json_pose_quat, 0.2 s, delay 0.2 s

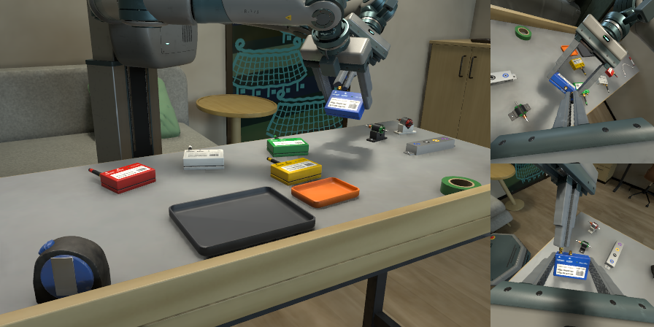R 760 -254 910, 6 65 -76, 99 -11 -1, 79. L 735 -217 938, -10 -76 -65, -69 -41 59, 7. Camera 992 -1201 1095, -43 84 -34, 89 46 0
{"right": {"position": [0.760, -0.254, 0.910], "rotation": [0.238, -0.700, -0.623, -0.256], "gripper": 0.079}, "left": {"position": [0.735, -0.217, 0.938], "rotation": [0.405, 0.833, -0.360, 0.113], "gripper": 0.007}}

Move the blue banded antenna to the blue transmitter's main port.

{"right": {"gripper": 0.065}, "left": {"position": [0.735, -0.220, 0.937], "rotation": [0.399, 0.813, -0.402, 0.134], "gripper": 0.000}}
